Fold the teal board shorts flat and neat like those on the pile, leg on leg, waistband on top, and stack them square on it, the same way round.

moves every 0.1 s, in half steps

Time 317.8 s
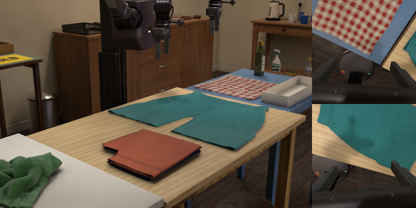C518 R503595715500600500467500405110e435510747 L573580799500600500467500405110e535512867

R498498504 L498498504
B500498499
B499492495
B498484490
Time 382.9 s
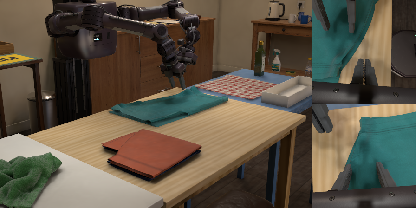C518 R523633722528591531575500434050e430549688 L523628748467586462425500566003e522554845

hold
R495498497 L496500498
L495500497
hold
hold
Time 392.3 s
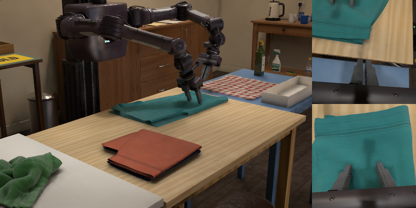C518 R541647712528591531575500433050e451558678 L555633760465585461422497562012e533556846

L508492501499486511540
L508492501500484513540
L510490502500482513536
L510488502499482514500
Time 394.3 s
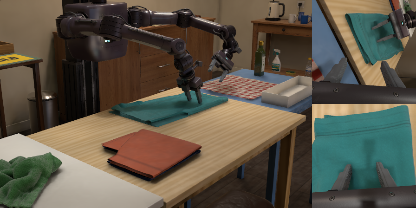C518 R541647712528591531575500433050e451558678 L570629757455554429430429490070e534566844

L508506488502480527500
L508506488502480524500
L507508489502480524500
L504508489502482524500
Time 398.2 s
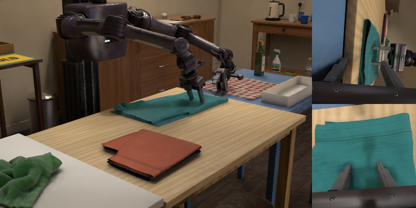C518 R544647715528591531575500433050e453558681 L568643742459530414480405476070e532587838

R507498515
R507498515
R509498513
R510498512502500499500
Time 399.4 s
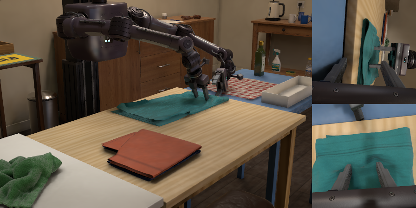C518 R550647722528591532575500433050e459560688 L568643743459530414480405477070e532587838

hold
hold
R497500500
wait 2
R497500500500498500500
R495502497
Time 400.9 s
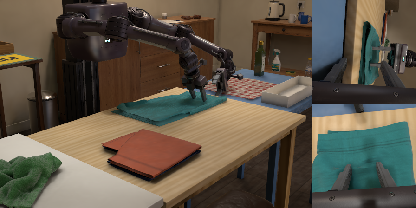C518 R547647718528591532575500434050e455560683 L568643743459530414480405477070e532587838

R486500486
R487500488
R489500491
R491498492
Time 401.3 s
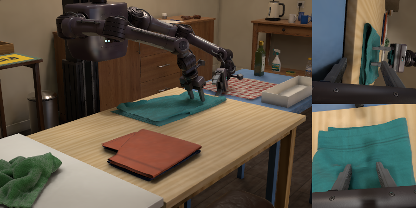C518 R545647716528591532575500434050e454559681 L568643743459530414480405477070e532587838

R491490492
R494480492
R496468495
R499458496
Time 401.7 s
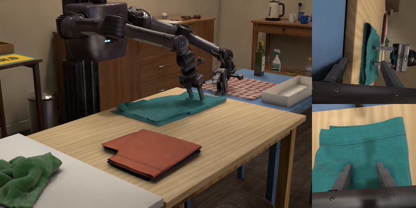C518 R544644714528591532575500434050e452557680 L568643742459530414480405476070e532587838

R499454496
R499460496
R499478498
hold
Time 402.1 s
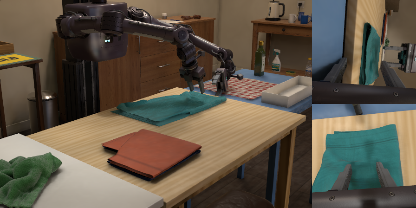C518 R544636714528591532575500434050e451553679 L568643742459530414480405477070e532587838

hold
hold
R497496500 L497496500
R497488500e504486505 L497488500e505484493
R497476500e504474505 L497476500e505470493
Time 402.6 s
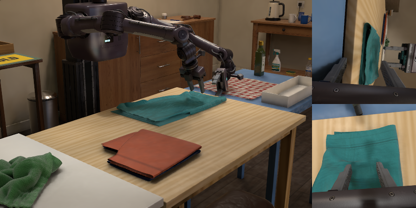C518 R544635714528591532575500434050e451552679 L568643742459530414480405476070e532586839

R496464501e504466505 L494462500e503462492
R496454501e504460505 L494454500e503458492
R497444500e504454505 L497444500e503452495
R497444500e504454505 L497442500e503454495
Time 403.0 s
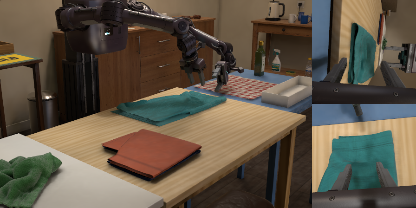C518 R544625714528591532575500434050e451542679 L568633742459530414480405476070e532576839

R497452500e504456505 L494450500e503456492
R497456500e504458505 L494454500e502456490
R497454500e504458505 L497452500e502456490
R497454500e504460505 L497454500e504456489
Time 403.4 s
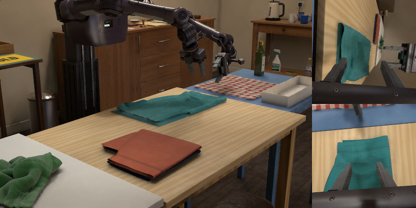C518 R544614714528591532575500434050e451532679 L568622742459530414480405476070e532566840

R496456501e504460505 L494456500e504456489
R494454500e504458505 L494454500e502456490
R496454498e504458505 L497454500e504456489
R497454500e505458506 L497454500e504456489
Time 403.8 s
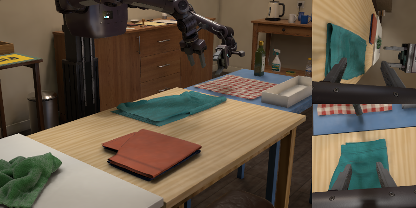C518 R544604714528591532575500434050e451522679 L568613742459530414480405476070e532556839

R496460501e505462506 L496458498e504458489
R496470501e507468505 L494468500e504464486
R497484500e507484505 L494482500e504478486
Re505498506 Le504494489
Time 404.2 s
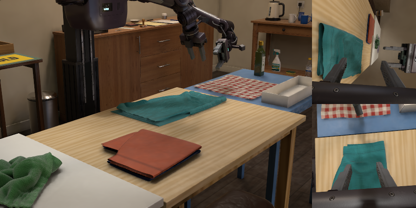C518 R544598714528591532575500434050e451515679 L568606742459530414479405477070e532549839

hold
hold
hold
hold
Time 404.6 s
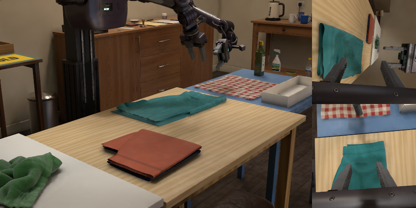C518 R544598714528591532575500434050e451515679 L568606742459530414480405477070e532549839

L496498501 B500502498
B500509491
B499520482
B499530473
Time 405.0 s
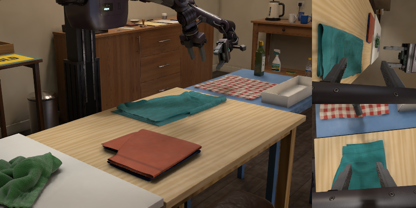C518 R544598713529590531573500432050e451515682 L569606741456530415479405477070e536549839

B499538465
B499545459
B499550454
B500553451
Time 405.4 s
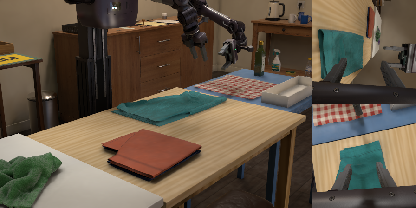C518 R547598713532591527565500424050e450515693 L575606738446530421476405480070e553549839

B500554450
R496500498 B500552451
B499549453
B499545458
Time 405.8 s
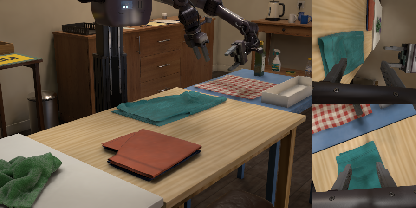C518 R550598712536591522552500415050e451515707 L581606733435530430474405484070e575549835

B499539464
B500530471
B500521480
B500511490
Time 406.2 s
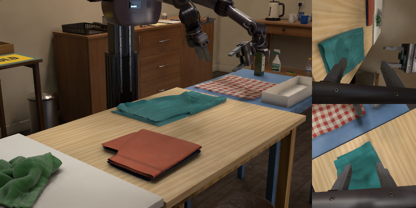C518 R551598712538591519545500411050e452515715 L584606729429530436472405486070e587549832

hold
hold
hold
hold
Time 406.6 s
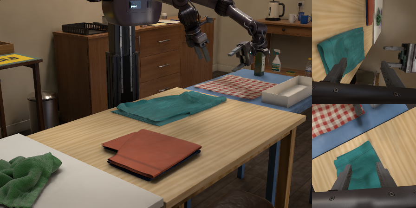C518 R551598711538591519544500410050e452515715 L584606728429530437472405486070e588549832

hold
hold
hold
hold
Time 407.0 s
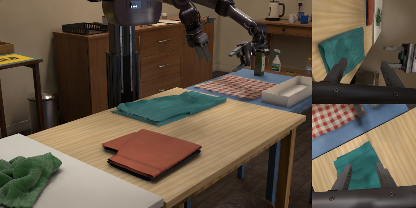C518 R551598711538591519544500410050e452515715 L585606729429530437472405486070e588549832

hold
hold
R491504508498504501518 L496498501503498497497
R485510513498510501500 L493500501508498494497
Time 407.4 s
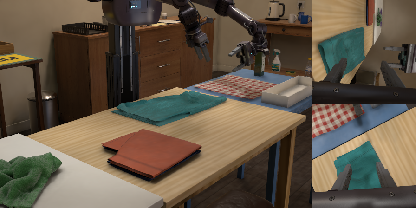C518 R551599712538591518543500410050e452515715 L584606728429531437472405485070e588549832

R479512515498512501500 L489500499511498491500
R476512518498512501500 L487500498509498489500
R476512518497514503500 L489502496509498489500
R476514521497516503500 L490502498512496490500
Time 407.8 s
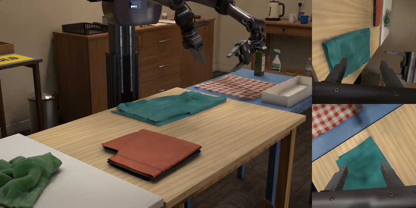C518 R546602715538592513534499406068e447517713 L583607728433541438465409478067e589547834

R476518521497518503500 L489504499514496488500
R474518522498518504500 L487504498514496488500
R477518522498518504500 L488504495515496487500
R480520522497520503500 L489504496517496486500
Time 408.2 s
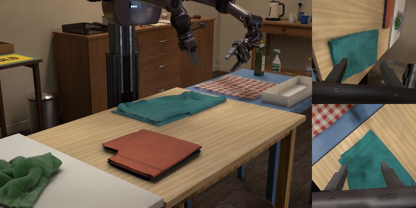C518 R542606720537593506520498402068e445519712 L581608727439553441458415467067e589546834

R481522521497520503500 L487506498517496486500
R486522520495522504500 L486506496517496486500
R493520519497522503500 L486506493517496486500
R498522520498522501500e526510509 L488508495518496484500
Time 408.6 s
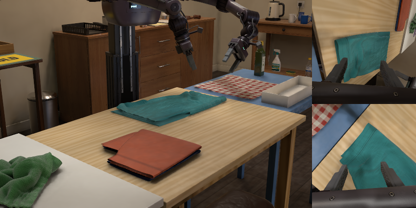C518 R539611724535594498506496400068e446522712 L579610726446565446452424456067e590544832

R501522520498524501500 L486508493517494483500
R504520520499524498500 L488508495518494482500
R505520522497524497500 L488508495520496483500
R507520523497524497500 L486508493518496484500
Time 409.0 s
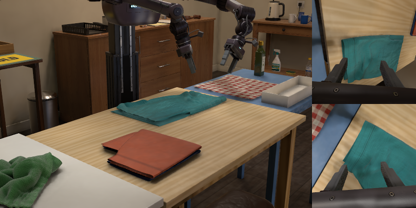C518 R541616728534594491488495401068e450525714 L577612724457578455445438445067e589542827

R508518525499524496500 L488510492518494484500
R506518526499526496500 L488512492520494483500
R505518525497526497500 L486512493520496483500
R505518522497524497500 L486512493518498482500
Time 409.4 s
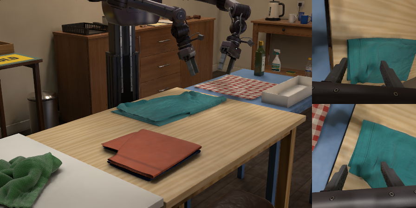C518 R543621734534592482467494406068e456530717 L574615722470590467440455433067e588541818

R504520520497524497500 L485520492518500482500
R504522520500524497500 L485526489518500484500
R503522516500522497500e528516521 L485534489518500484500
R500522513497522497500e524516519 L488538489517500483500e470500434
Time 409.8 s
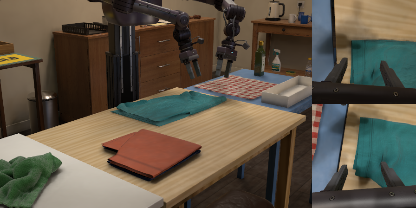C518 R544625737532592476452494413068e461535721 L572620720480596478436471429067e583541806

R501522510497522497500 L488540492515500484500
R499522508500520497500 L491540492517498486500
R500524506499518498500 L492542497515500487500
R497526503499516498500 L493538498511500488500
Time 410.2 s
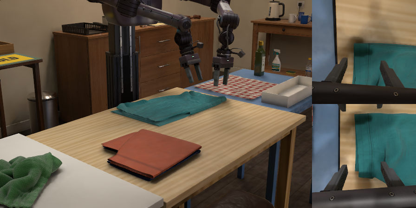C518 R545631739529591470437494422068e465540725 L570631718492599492434489426067e576542794

R498530501499510498500 L494536500506500492500
R499532498 L496536498
R499534498 L497536500502500499500
R499534498 L496534501
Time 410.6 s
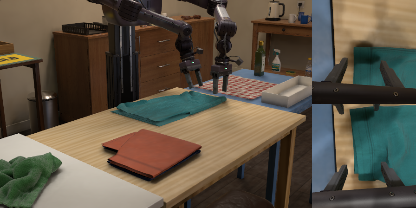C518 R545639739528591468434494425068e466544727 L570639717496600496434494425067e572546790

R499532498 L494532500
R499528498 L496528501
R499516498 L497516503
R497504500
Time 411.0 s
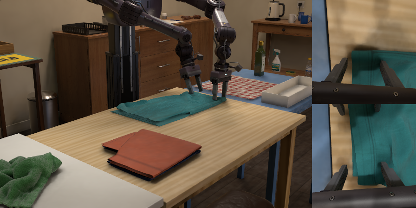C518 R545645738528590468434494425068e467548728 L570645717496600496434494425067e569549789

hold
hold
L497496503502500499500
hold
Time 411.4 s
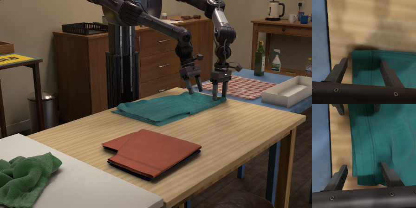C518 R545645738528590468434494425068e466548728 L570645717496600496434495425067e569548788

L496498501
R497502500 L496502501
L497504503
R500502500 L497504503
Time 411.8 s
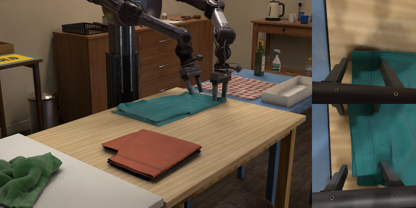C518 R545645738528590468434494425068e466548728 L570646717497600496434495425067e569549788

R500502500 L497502503
R499504498 L497504503
L497504503
R500502500 L496502501
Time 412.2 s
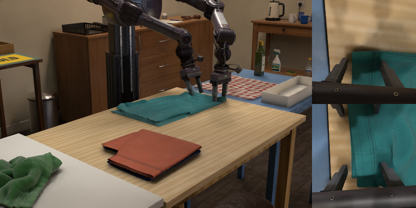C518 R546646738528590468434494425068e467548729 L570648717497600496434495425067e568549788

R500502500 L498502501
R499504498
R499504498 L497500503
L497500503
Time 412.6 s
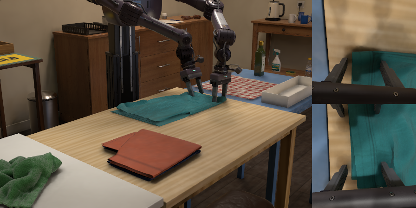C518 R546647737528590468434494425068e467549729 L570648717496600496434495425067e568550788

R500502500 L497502503
R499504498
hold
R497502500 L498500501
hold
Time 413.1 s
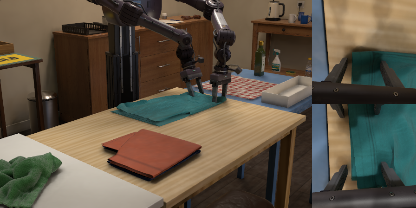C518 R546648737528590468434494425068e467549730 L570648717496600496434495425067e567550788

hold
R497502500500500500482 L497500503500500500483
R495502497 L493500498
R492502494 L492500494
R489502491 L489500493
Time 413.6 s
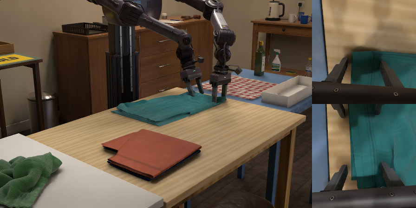C518 R546648737528590468434494425068e467549729 L569648716496600496434494425060e567550787

R489502491 L492500497
hold
hold
hold
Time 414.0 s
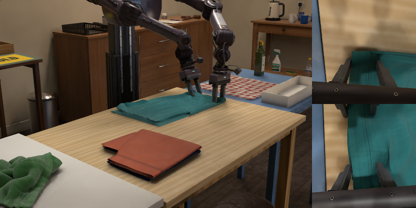C518 R545648736528590468434494425050e466549728 L568648715496600496434494425050e566550786

hold
hold
R496502498502500499490 L494500500502500499490
R493504495502500499490 L492502497502500499490
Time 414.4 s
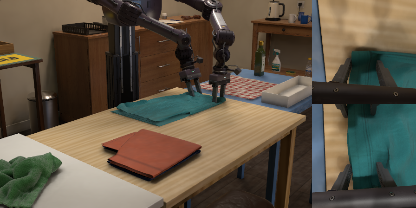C518 R545648735528590468434494425050e466549728 L568648715496600496434495425050e566550786

R492504494502500499490 L490504495499500498490
R491504492 L490502495
R492504494 L496504501502500499490
R496504498501500502490 L496504501502500499490
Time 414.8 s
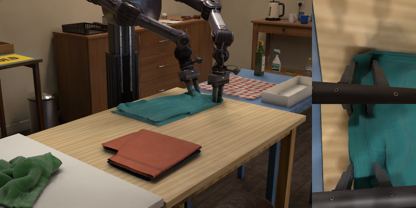C518 R544648734529590468434494425040e465549727 L567648714496600495433494426031e565550785

hold
hold
hold
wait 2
R497504503502500499494 L497504503500500500494
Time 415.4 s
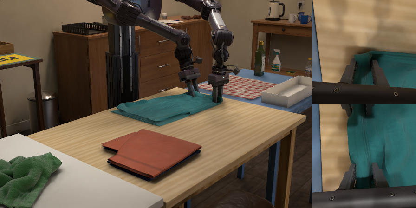C518 R544648734528590468434494426032e465549727 L567648714497600495434494425031e565550785

R494504500 L494504500
R493506495 L493504498
R493504495502498499504 L493504498502500499500
R493504498502498499504
